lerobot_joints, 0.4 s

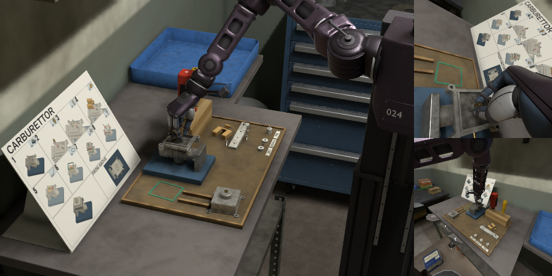R joints 62 131 -118 105 144 -2 -45, 110 -578 1025, 1 0 -100, 84 -55 1, 0, tips 10 31 105, 14 47 106, 6 37 62, -8 33 56, -18 34 50. Torso joints 819. Base. Camera 1548 127 2002, -78 -34 -53, -41 91 1
{"j1.pos": 61.9, "j2.pos": 130.9, "j3.pos": -117.8, "j4.pos": 105.2, "j5.pos": 143.6, "j6.pos": -1.7, "j7.pos": -45.4, "grip.pos": 0, "thumb_x.pos": 10.2, "thumb_y.pos": 30.6, "thumb_z.pos": 104.9, "index_x.pos": 14.5, "index_y.pos": 47.2, "index_z.pos": 105.6, "middle_x.pos": 5.6, "middle_y.pos": 36.9, "middle_z.pos": 62.1, "ring_x.pos": -8.1, "ring_y.pos": 33.3, "ring_z.pos": 56.4, "little_x.pos": -18.0, "little_y.pos": 33.6, "little_z.pos": 50.5, "t1.pos": 818.8, "forward.pos": 0.0, "left.pos": 0.0, "turn_left.pos": 0.0}

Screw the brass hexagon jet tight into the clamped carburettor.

{"j1.pos": 61.9, "j2.pos": 130.9, "j3.pos": -117.7, "j4.pos": 105.2, "j5.pos": 143.7, "j6.pos": -1.6, "j7.pos": -45.4, "grip.pos": 6, "thumb_x.pos": 14.7, "thumb_y.pos": 25.4, "thumb_z.pos": 105.0, "index_x.pos": 12.9, "index_y.pos": 52.5, "index_z.pos": 105.6, "middle_x.pos": 5.6, "middle_y.pos": 36.9, "middle_z.pos": 61.4, "ring_x.pos": -8.1, "ring_y.pos": 33.3, "ring_z.pos": 56.5, "little_x.pos": -17.9, "little_y.pos": 33.6, "little_z.pos": 50.5, "t1.pos": 818.8, "forward.pos": 0.0, "left.pos": 0.0, "turn_left.pos": 0.0}
